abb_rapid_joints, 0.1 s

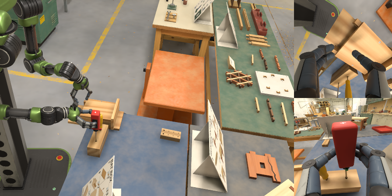R joints 2 -38 125 79 -28 13, 448 -217 1005, 95 -26 -17, -26 -97 3, 35, tips 0 -22 142, 12 30 147, -12 30 148. L joints -45 -10 126 -35 -96 -124, 355 37 933, -1 -1 -100, 93 36 -1, 44, tips 0 31 145, 12 -30 146, -12 -30 146. Torso joints 677. Base. Camera 523 -1342 2108, 12 76 -64, 99 -8 9
T_ROB_R: MoveAbsJ [2.4,-38.3,124.9,78.6,-27.9,13.5], vmax, fine, tool0;
T_ROB_R: g_MoveTo 34.9;
T_ROB_R: Set_thumb [0.0,-22.0,141.9];
T_ROB_R: Set_index [11.5,30.1,147.3];
T_ROB_R: Set_middle [-11.5,30.0,147.6];
T_ROB_L: MoveAbsJ [-44.5,-10.2,125.9,-35.3,-95.7,-124.2], vmax, fine, tool0;
T_ROB_L: g_MoveTo 44.0;
T_ROB_L: Set_thumb [0.0,31.3,145.2];
T_ROB_L: Set_index [11.5,-29.8,146.3];
T_ROB_L: Set_middle [-11.5,-29.7,146.5];
Set_torso [677.3];
Set_base [0.0,0.0,0.0];

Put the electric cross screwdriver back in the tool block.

T_ROB_R: MoveAbsJ [2.5,-37.9,121.7,83.6,-27.6,7.7], vmax, fine, tool0;
T_ROB_R: g_MoveTo 19.9;
T_ROB_R: Set_thumb [0.0,9.3,125.3];
T_ROB_R: Set_index [11.5,0.9,137.8];
T_ROB_R: Set_middle [-11.5,0.1,137.6];
T_ROB_L: g_MoveTo 44.6;
T_ROB_L: Set_thumb [0.0,31.6,145.2];
T_ROB_L: Set_index [11.5,-30.2,146.4];
T_ROB_L: Set_middle [-11.5,-30.0,146.5];
Set_base [-0.1,0.0,0.0];
